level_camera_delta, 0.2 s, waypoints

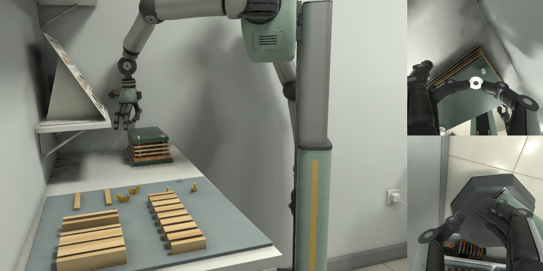R 422 724 1534, -1 100 0, 56 1 -83, 31, tips 0 -25 145, 23 23 146, 0 24 147, -23 23 146. L -305 246 1458, 1 100 0, 39 -1 92, 16, tips 0 18 129, 23 -78 145, 0 -15 130, -23 -78 145. Base. Camera 1236, -1 21 98, 100 3 0

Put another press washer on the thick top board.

R500500500500500500499t500500500i500500501m500499500r500500500 L495497516500500500485t500495497i500499500m500508496r500500500 B500500500
